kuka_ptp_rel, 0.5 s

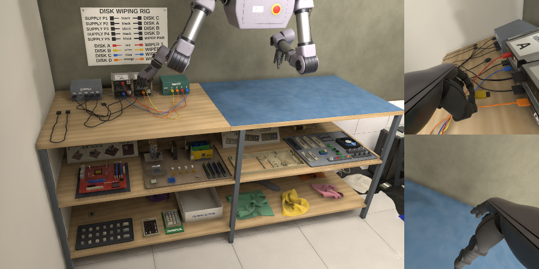R joints -27 6 134 -9 -72 24, 321 -321 187, 0 0 -100, 94 -34 0, 96, tips 15 -12 123, 26 105 124, 5 106 125, -16 106 122, -40 102 103. L joints -25 29 107 -9 -92 126, 261 522 106, 16 5 -98, 37 -93 1, 0, tips 16 -39 108, 21 -50 110, 5 -45 65, -12 -42 58, -28 -39 52. Torso joints 664. Base. Camera -1477 660 736, 85 -24 -47, -25 -97 3

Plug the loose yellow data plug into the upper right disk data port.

R: PTP_REL {A1 0.01, A2 -0.06, A3 -0.01, A4 -0.02, A5 0.00, A6 -0.04}
L: PTP_REL {A1 7.55, A2 -3.55, A3 -6.83, A4 -2.44, A5 1.75, A6 -0.83}
